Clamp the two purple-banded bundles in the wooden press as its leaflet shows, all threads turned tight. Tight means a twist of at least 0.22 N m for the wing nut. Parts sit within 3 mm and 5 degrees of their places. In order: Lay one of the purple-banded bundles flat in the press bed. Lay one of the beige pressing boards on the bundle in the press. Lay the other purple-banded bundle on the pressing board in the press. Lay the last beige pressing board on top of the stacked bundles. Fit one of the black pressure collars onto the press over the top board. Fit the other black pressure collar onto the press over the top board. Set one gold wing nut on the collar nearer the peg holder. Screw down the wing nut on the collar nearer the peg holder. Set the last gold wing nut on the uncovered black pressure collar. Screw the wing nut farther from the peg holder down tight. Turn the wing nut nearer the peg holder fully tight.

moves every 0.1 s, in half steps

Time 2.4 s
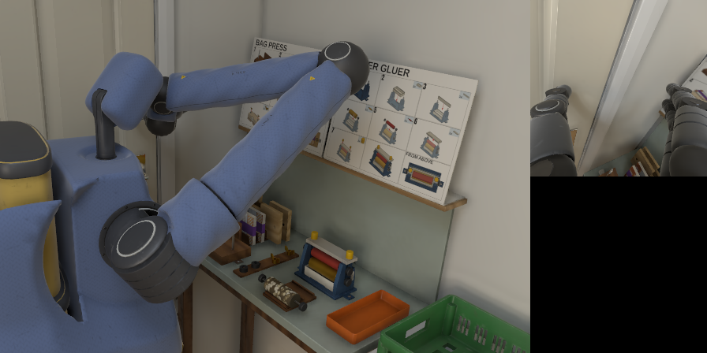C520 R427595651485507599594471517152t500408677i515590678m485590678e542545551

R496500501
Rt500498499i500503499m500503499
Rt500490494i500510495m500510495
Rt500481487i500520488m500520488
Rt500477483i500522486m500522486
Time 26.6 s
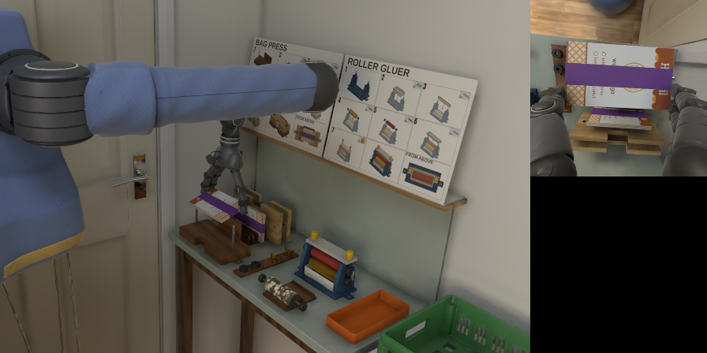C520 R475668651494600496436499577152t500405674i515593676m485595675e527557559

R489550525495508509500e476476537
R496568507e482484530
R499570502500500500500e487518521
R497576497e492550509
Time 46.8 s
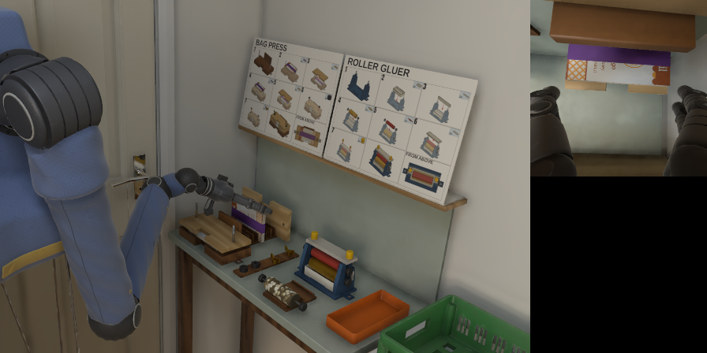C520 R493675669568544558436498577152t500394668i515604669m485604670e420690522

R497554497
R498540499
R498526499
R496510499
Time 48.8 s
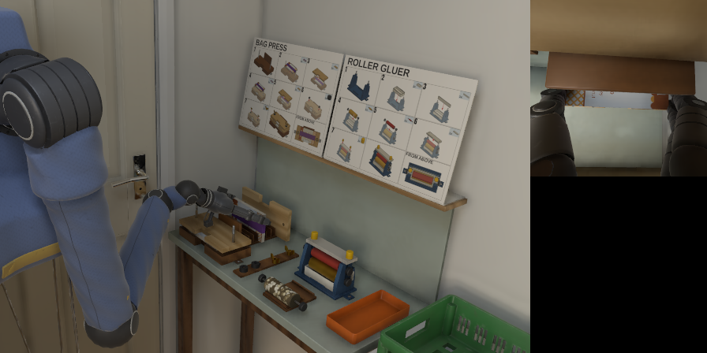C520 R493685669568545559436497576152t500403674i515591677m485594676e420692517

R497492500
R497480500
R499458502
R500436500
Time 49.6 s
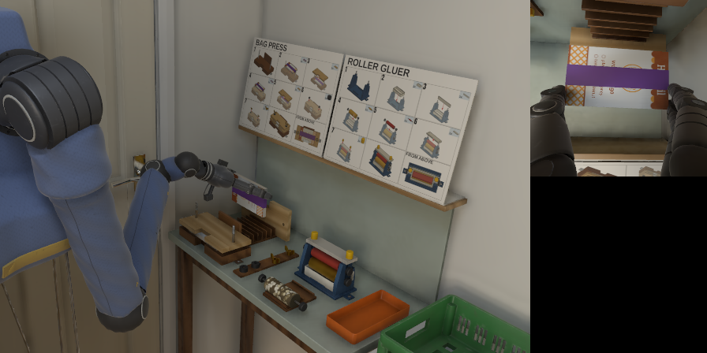C520 R492659668567544560435497576152t500403674i515591677m485594676e424688527

R488418471504488501500
R485436453506480502500
R485458444507476504500
R486472446509476502500
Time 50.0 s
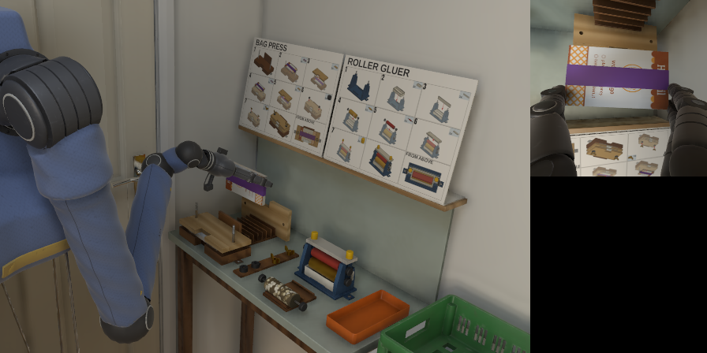C520 R489647658556543571425492565152t500403674i515591677m485594676e428690520

R488484453507478501500m500487505
R487486457507478501500e545516385
R487486460507480501500e548510390
R488488465506482502500e533504404
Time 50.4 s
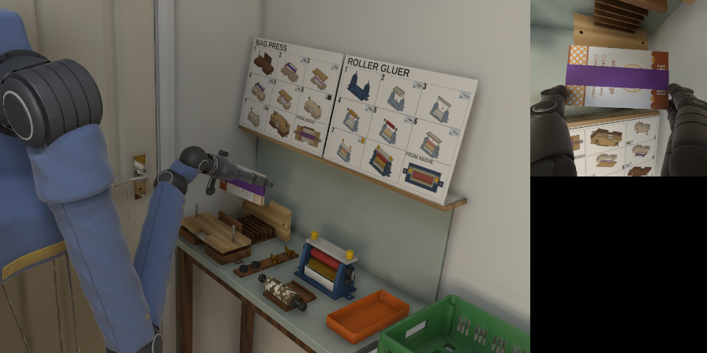C520 R487645649545540579416489554152t500403674i515591677m485594676e437693498

R486490467506482502500e519502418
R485488468507482501500e517500429
R486492467506482502500e530496436
R486490464503482503500e560484438
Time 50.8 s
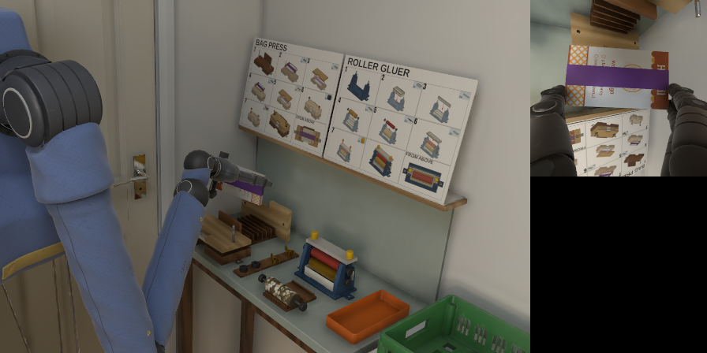C520 R485642642536538585411486543152t500403674i515591677m485594676e442693483

R488492463503482503500e589474434
R488492463503480505500
R486496464499480507500
R484498467492482509500
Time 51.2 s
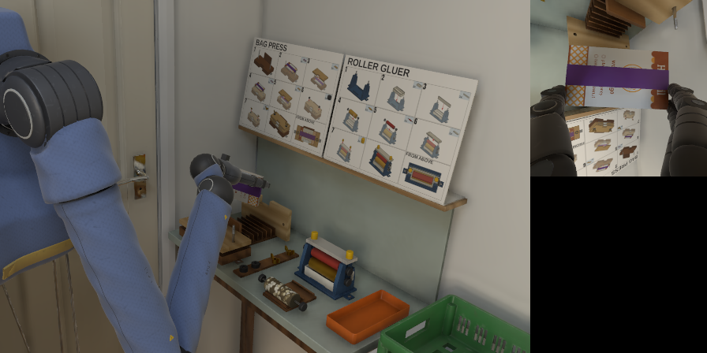C520 R483641634524538589407483532152t500403674i515591677m485594676e459688472

R484504478484488512500e656428498
R491510489477496514500e669412531
R497516497474502512500e651414561
R496516505475504510500e627418582
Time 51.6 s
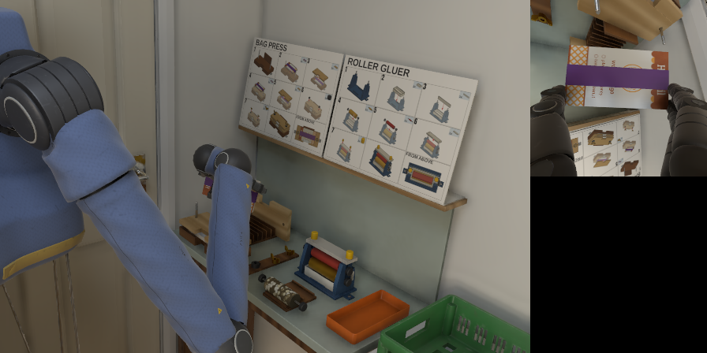C520 R481643632519552583408480534152t500403674i515591677m485594676e486674477

R496514507475504510500e613416593
R498510509478504507500t500517506m500488504e605410584
R499508507481504507500e600406561
R499504504483504507500e605394544
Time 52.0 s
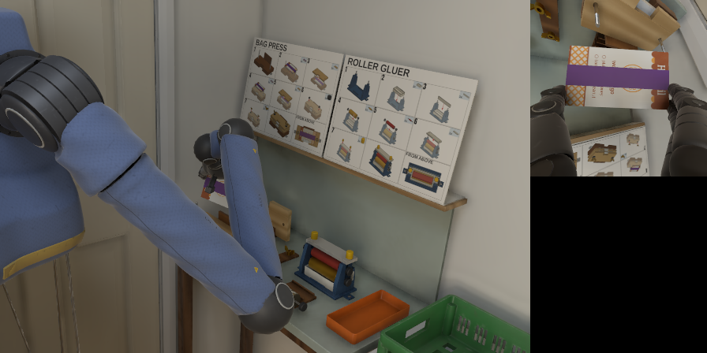C520 R481646634519563575410480539152t500404674i515592677m485595676e506658492

R499504504485504505500e604382533
R499504504485502505500e595378528
R497506503485502505500e583382527
R496506505485502505500e570388529
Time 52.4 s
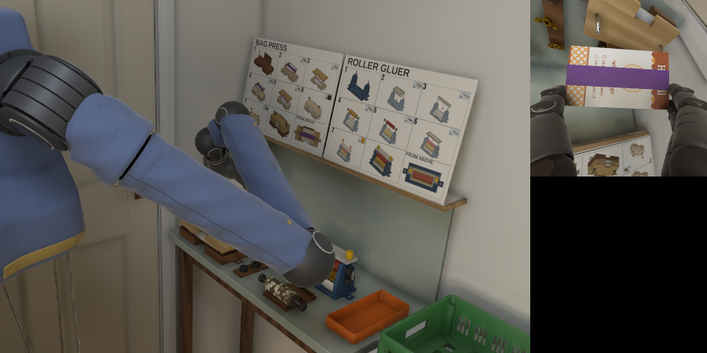C520 R481648635519570569412482543152t500404674i515592677m485595676e526634500

R496504505485504505500e560394534
R496504505485504505500e551396536
R496506505485504505500e540408533
R498504506485504508500e532414530
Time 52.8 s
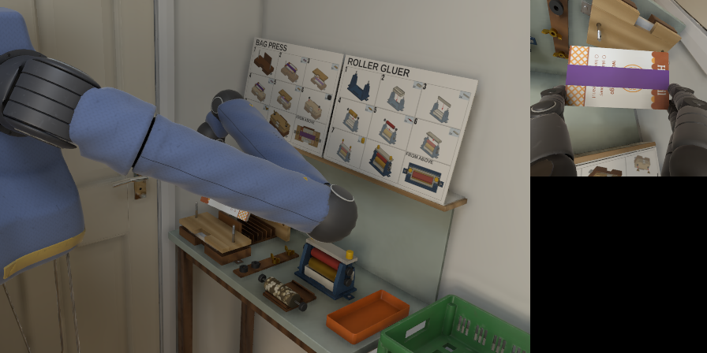C520 R481650636519577561414483548152t500404674i515592677m485595676e536612508

R496506507482504508500e527414536
R495508509479504508500e522404548
R495510509478506507500e516406551
R494512510474508509500e510408559
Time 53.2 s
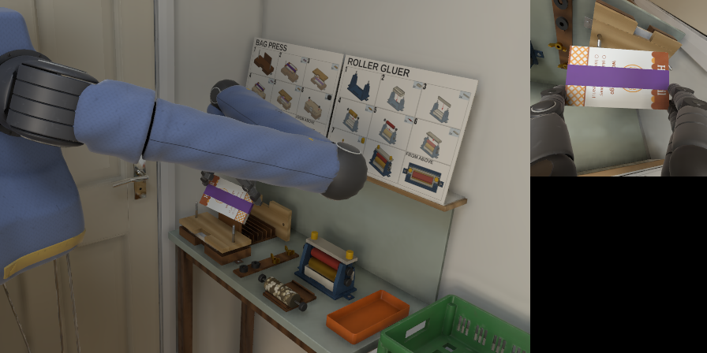C520 R480653637517585550417485553152t500404674i515592677m485595676e540593519

R494514513470508511500e500404569
R495518514465510512500e494406574
R494518516464510514500e485414575
R494518516465510512500e478430574
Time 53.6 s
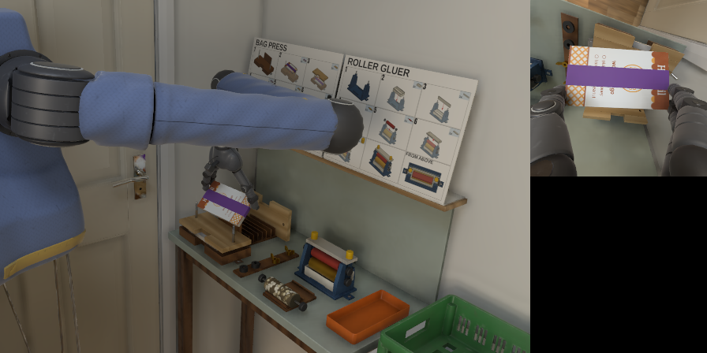C520 R480658640512595528422492562152t500404674i515592677m485595676e539573535

R495518514468510512500e473442570
R496516510472510510500e476456558
R496508507481506507500e481476540
R497502503489502504500e489490522
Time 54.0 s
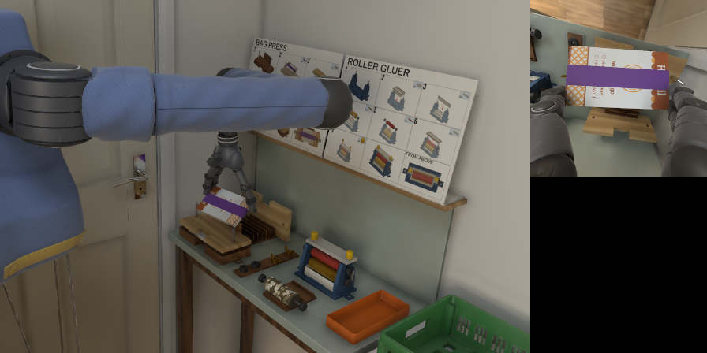C520 R479662642506599508426499568152t500404674i515592677m485595676e534563547

hold
Ri500487505
R496496502500500500500
hold
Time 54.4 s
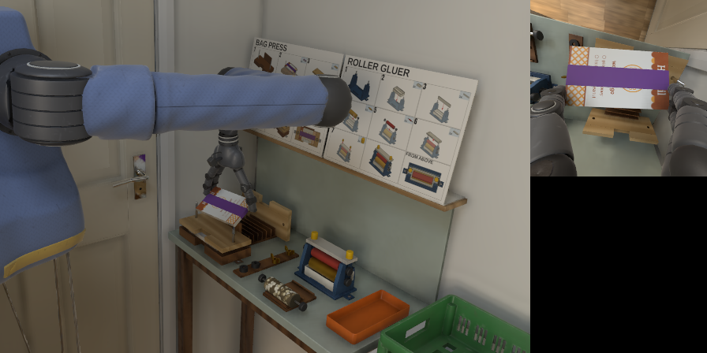C520 R479662642506600506426500568152t500404674i515592677m485595676e533562549

hold
hold
hold
R493500505497504503500e496496507
R488504516496508507500e492486515
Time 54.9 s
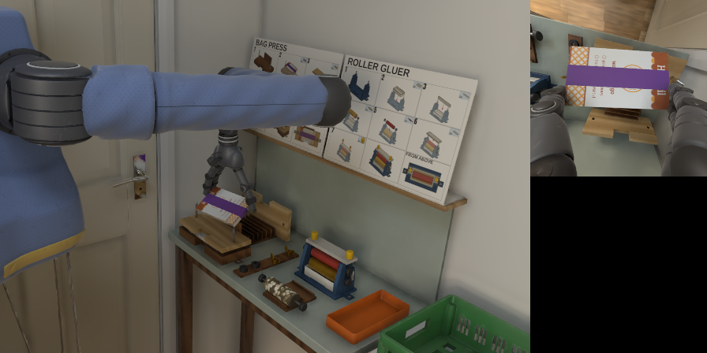C520 R479663642505600505427500568152t500404674i515592677m485595676e533562549

R481510534492512512500
R475518544488516516500
R473528546489516519500
R478544537491514516500
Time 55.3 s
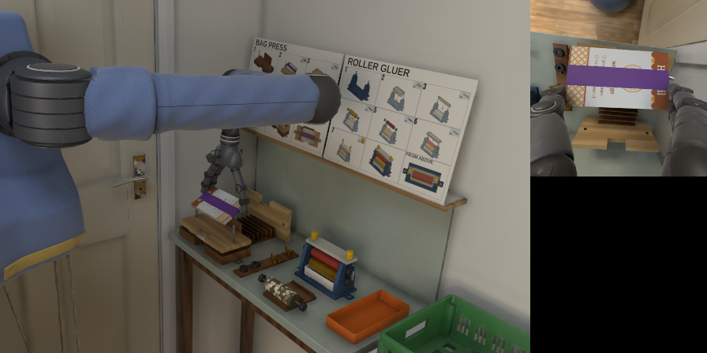C520 R475667650494600498435498576152t500404674i515592677m485595676e528564558

R489560519e474422541
R495570506499502502500e477418538
R503564500e485466524
R500562497502500501500e495524509
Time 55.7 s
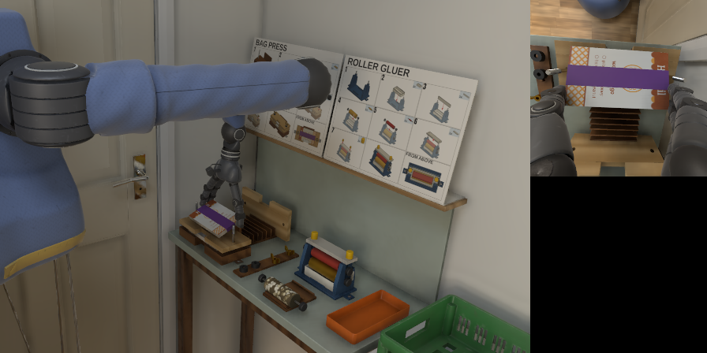C520 R473681653490599495437498578152t500404674i515592677m485595675e523557565

R504538501e500524500
R501530498e499524502
R498516499e499516502
R497510500e496512507
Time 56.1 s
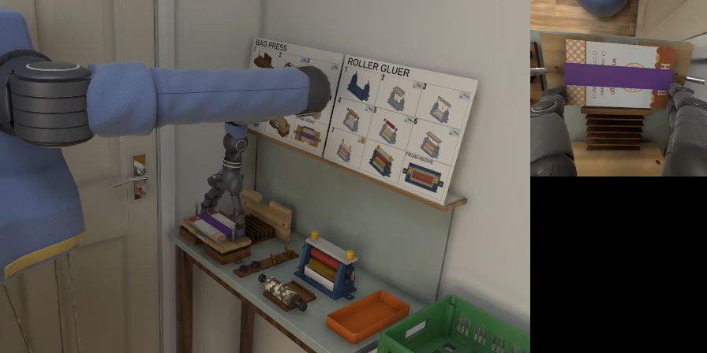C520 R474688653489599496438496578152t500405675i515593677m485594676e523561565

R497504500e496510507
hold
hold
hold
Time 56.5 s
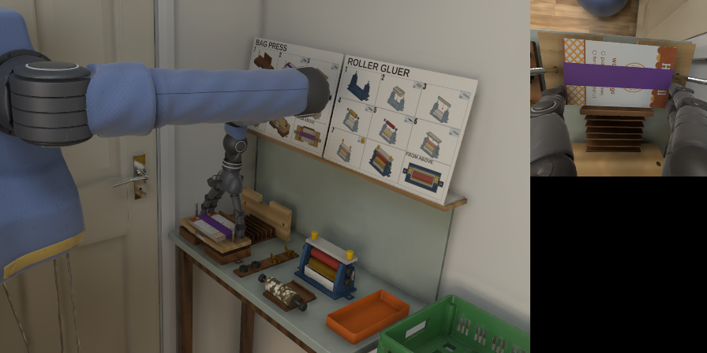C520 R474688654489599496438496578152t500405675i515593677m485594676e523561565

Rt500508504i500492503m500494503
Rt500499500i500500501m500500501
Rt500499499i500501499m500502499
Rt500498498i500502498m500502498
Rt500497498i500503498m500503497
